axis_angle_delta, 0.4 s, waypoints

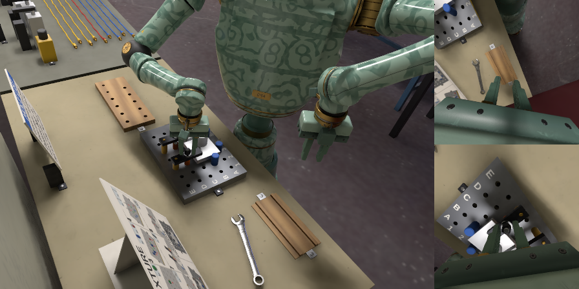R 345 -168 951, 3 0 -100, 40 -91 1, 27. L 389 175 1110, -1 1 -100, -22 97 1, 27. Base. Camera 1028 64 1681, -71 -15 -69, -30 95 10

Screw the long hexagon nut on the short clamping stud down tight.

right position: 0.0 0.0 0.0; rotation: 0.00 0.00 1.00 36.1
left position: 0.0 0.0 0.0
